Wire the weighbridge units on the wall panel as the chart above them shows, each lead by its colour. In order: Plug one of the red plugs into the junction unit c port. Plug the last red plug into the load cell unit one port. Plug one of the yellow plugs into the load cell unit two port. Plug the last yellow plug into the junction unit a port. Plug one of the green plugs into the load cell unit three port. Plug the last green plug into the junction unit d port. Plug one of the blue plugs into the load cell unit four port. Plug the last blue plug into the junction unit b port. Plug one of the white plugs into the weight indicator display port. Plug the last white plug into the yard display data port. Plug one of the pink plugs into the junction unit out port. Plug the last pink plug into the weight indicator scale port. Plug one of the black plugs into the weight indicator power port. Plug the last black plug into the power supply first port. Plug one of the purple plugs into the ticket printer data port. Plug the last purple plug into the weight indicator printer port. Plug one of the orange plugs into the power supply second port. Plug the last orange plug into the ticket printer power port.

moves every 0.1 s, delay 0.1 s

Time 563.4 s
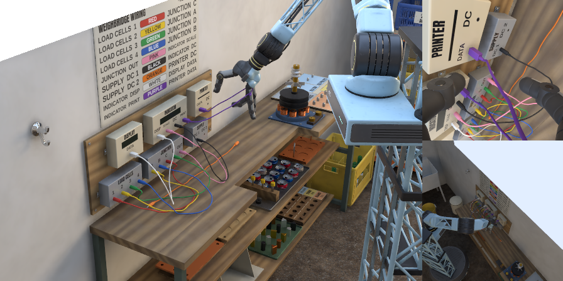C527 R517744814441580514578561484067t500454672i530624657m500544674r470631651e630599796

R499494498499499502500r500505493
R498494498499499502500r500505493
R498495498499499502500r500504493
R499494499500499502500m500500501r500504493
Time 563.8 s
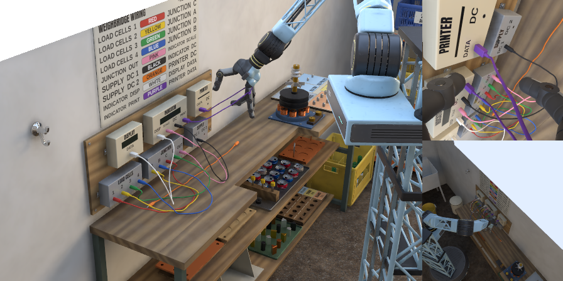C527 R517742813439578512576563484067t500454672i530624657m500544674r470631650e633600797

R498493499500499502500r500504493
R498494498499499503500r500504493
R499494498r500504493
R500494499499499502500r500504493
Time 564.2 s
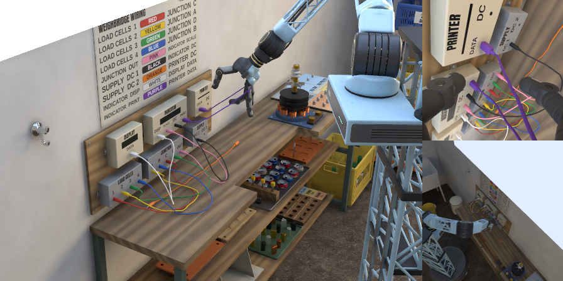C527 R516740813436576511574565484068t500454672i530624657m500544675r470631650e636601797

R499493498499499502500r500504493
R499494498499499502500m500500499r500504493
R500494498499499502500r500504493
R499494498499499502500r500504493
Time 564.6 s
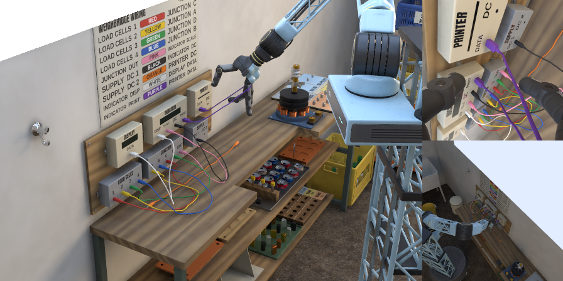C527 R515737812434574510573567485067t500454672i530624657m500544675r470631650e639603797

R499493498499499502500r500504493
R502500500500500500500r500504493
Rr500504493
Rm500499500r500504493
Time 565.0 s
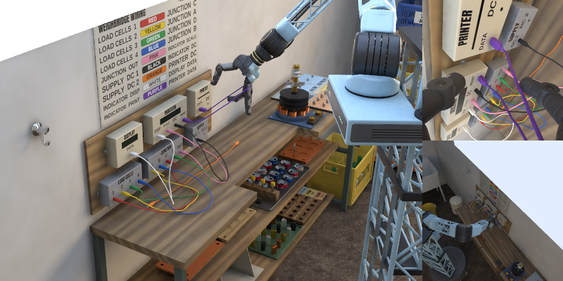C527 R514737812432573509572568485068t500454672i530624657m500545674r470631650e642604798

Rr500504493
Rr500504493
Rr500504493
R502499500499500500500r500504493
Rr500504493
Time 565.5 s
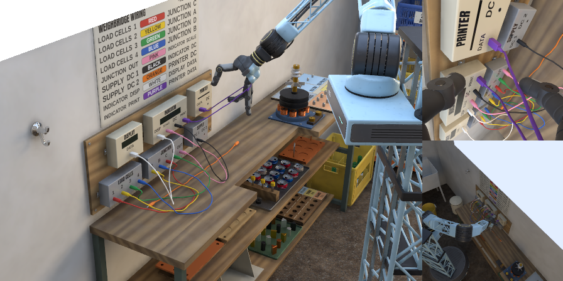C527 R514737812432573509572568485067t500454672i530624657m500544674r470631650e642604798

Rr500504493e497496498
Rr500504493e494493498
Rr500504493e493492497
Rr500504493e493492497
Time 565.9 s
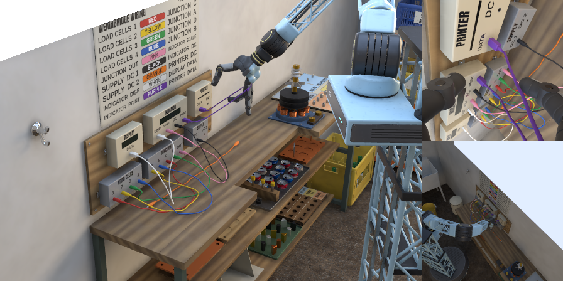C527 R515737812432573508571568484067t500454672i530624657m500544674r470631650e641604798

Rm500500501r500504493
Rr500504493e494493498
Rr500504493e493493498
Rr500504493e492492497
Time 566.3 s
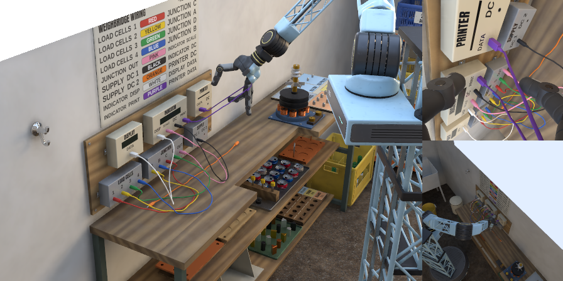C527 R515737813432573509571568484068t500454672i530624657m500544675r470631650e640602797

Rr500504493e493493497
Rr500504493e493493497
R501499499m500499499r500504493e493493497
Rr500504493e493493497
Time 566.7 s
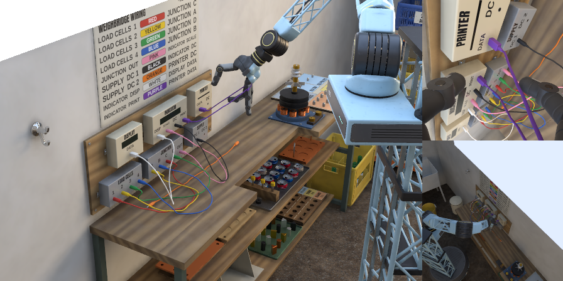C527 R515737812432573509571568484067t500454672i530624657m500544675r470631650e637600797

Rr500504493e493493497
Rr500504493e492492497
Rr500504493e492492496
Rm500501500r500504493e491492496
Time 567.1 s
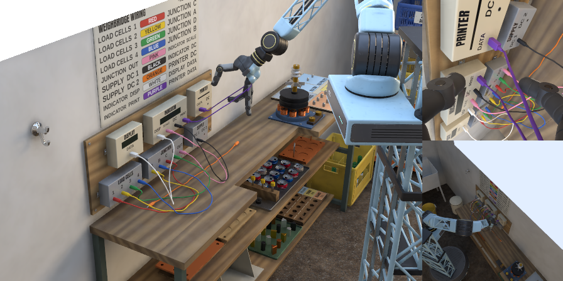C527 R515737812432573508571568484067t500454672i530624657m500543674r470631650e635598796

Rr500504493e490491496
Rr500504493e489490496
Rr500504493e488491495
R501497499501499502500r500504493e498496498
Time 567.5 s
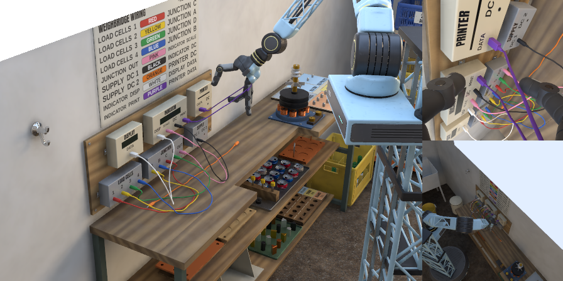C527 R515737812432573509571568484067t500454672i530624657m500544674r470631650e631595794

R501494498502499506500r500504493e512505502
R501491499502499511500r500504493e524514506
R500488499503499514500r500504493e533522508
R499486498504498516500m500499500r500504493e539529510
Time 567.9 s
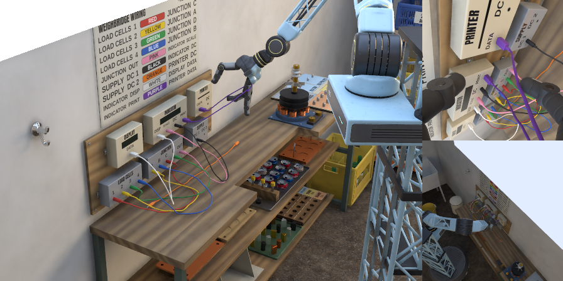C527 R514735812425565509564576487069t500454672i530624657m500545674r470631650e634597795

R500485498504498518500r500504493e541533510
R500484499504498519500m500496500r500504493e535532508
R500484499504499518500m500494499r500504493e525526506
R499484498505499518500m500492499r500504493e515522506
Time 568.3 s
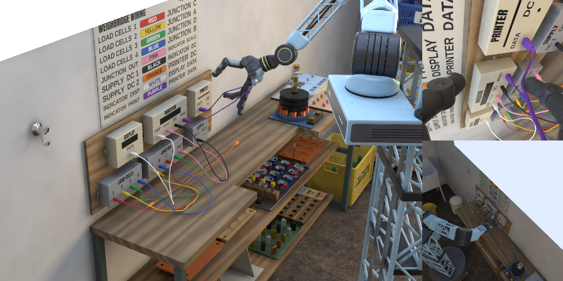C527 R513729812411545511544589493073t500454672i530624657m500550676r470631650e647608799

R499485497504498518500m500490498r500504493e507521507
R499486498504498518500m500489498r500504493e501518507
R499486498504498517500m500489498r500504493e495515506
R499488498504499515500m500489498r500504493e493513506
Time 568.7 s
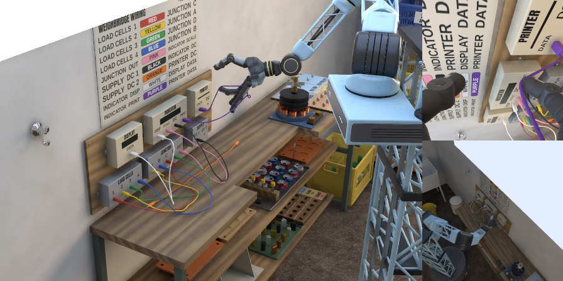C527 R512723812403522511522598499071t500454672i530624657m500548675r470631650e650617802

R499491498502499511500m500489498r500504493e493511505
R499494499501500507500m500488498r500504493e496506503
Rr500504493
Rm500487498r500504493
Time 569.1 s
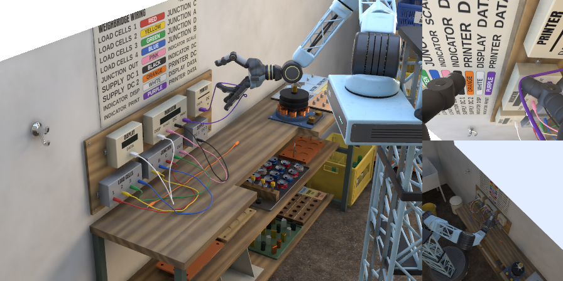C527 R511720812401508510509600502070t500454672i530624657m500547675r470631650e648621803

Rr500504493
Rr500504493
Rm500487497r500504493
Rr500504493
Rr500504493
Rr500504493
Rt500499503m500489501r500504493
Rt500495504m500493503r500504493
Rt500492503m500498504r500504493
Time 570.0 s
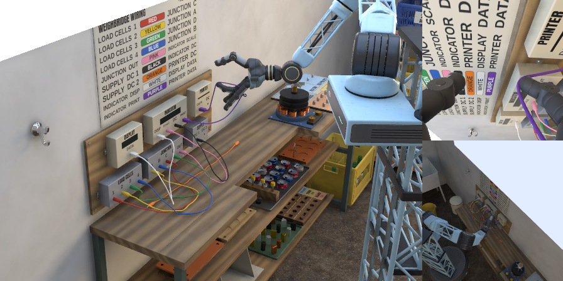C527 R511720811401508510508600502068t500453673i530624657m500545675r470631650e647621804

Rt500490502m500503503r500504493
R500500500t500489500m500509502r500504493
Rt500488500m500514501r500504493
Rt500487500m500519500r500504493
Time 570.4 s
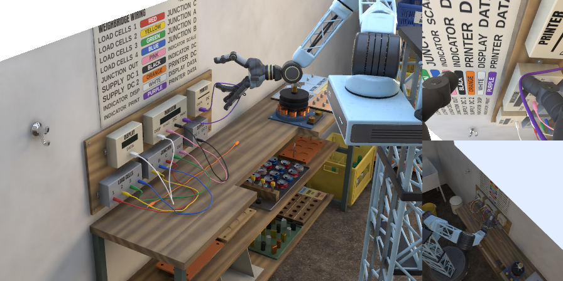C527 R511720811401508510508600503085t500442676i530624657m500551679r470631650e647621803

Rt500487500m500522499r500500499
Rt500487500m500517498r500497503
Rt500486500m500512499r500497503
Rt500487500m500509499r500499501
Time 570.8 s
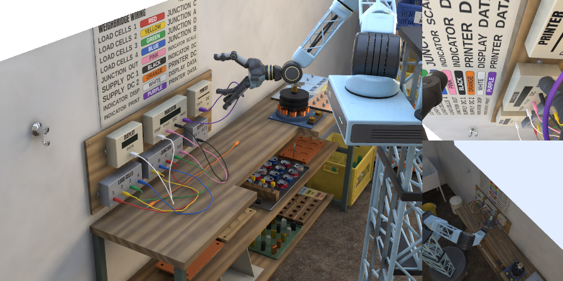C527 R511720812401508510508600503122t500428676i530624657m500573679r470627655e647621804

Rt500489500m500508500r500500499
Rt500492500
Rt500497500
Rr500505495
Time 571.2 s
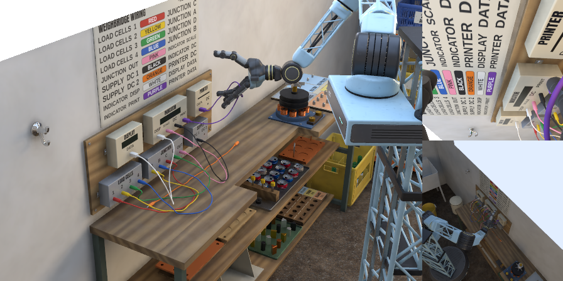C527 R511720812401508510508600503144t500415676i530624657m500583678r470622660e647621804

hold
Rr500506493
Rr500505495
Rr500504496
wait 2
R501499499
R503499497501500499500m500499499
R505498496
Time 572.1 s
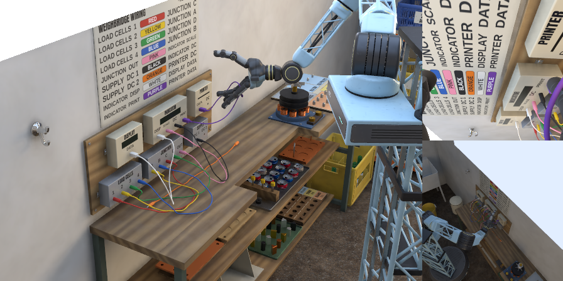C527 R511720811401508510508600503144t500415676i530624657m500583678r470623659e647621803

R505498496
R505498497500500498500m500501500
R505498497
R505498496501499498500r500505495
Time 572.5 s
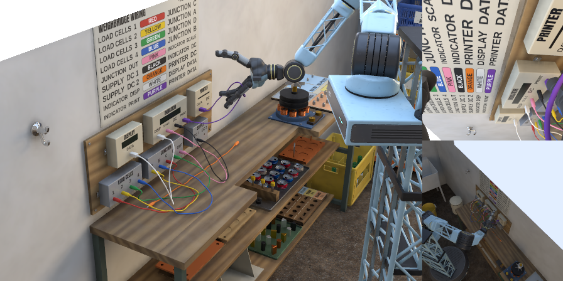C527 R514719810401510511511599503144t500415676i530624657m500582678r470623659e648619803

R505499496r500506494e494488497
R504498497501500498500e488484496
R503498496r500505495e487483496
R504498496e491487497
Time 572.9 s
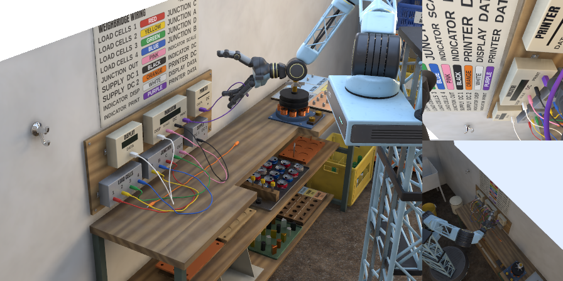C527 R515719809401512510513599504144t500415676i530624657m500583678r470624657e646614801

R505498496500500499500e496490497
R505499497501500498500e501492497
R505498496501500498500r500504495
R505498496501500498500r500504495
